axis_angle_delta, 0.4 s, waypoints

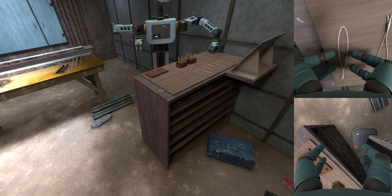R 398 -216 1028, 0 0 -100, -100 0 0, 89, tips 18 -53 131, 19 53 131, -19 53 131, -19 -53 131. L 114 588 884, 0 0 -100, 44 -90 0, 30, tips 19 23 109, 19 -23 109, -19 -23 109, -19 23 109. Base. Camera 1682 -66 1403, -82 -8 -57, -4 100 -8

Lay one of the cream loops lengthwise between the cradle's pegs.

right position: 0.0 0.0 0.0; gripper: 8.9; thumb: 0.0 0.0 0.0; index: 0.0 0.0 0.0; middle: 0.0 0.0 0.0; ring: 0.0 0.0 0.0
left position: 0.0 0.0 -0.1; rotation: -0.07 0.06 -1.00 0.5; gripper: 1.4; thumb: 0.0 -0.8 0.0; index: 0.0 0.8 0.0; middle: 0.0 0.8 0.0; ring: 0.0 -0.8 0.0
base: 0.0 0.0 -0.1
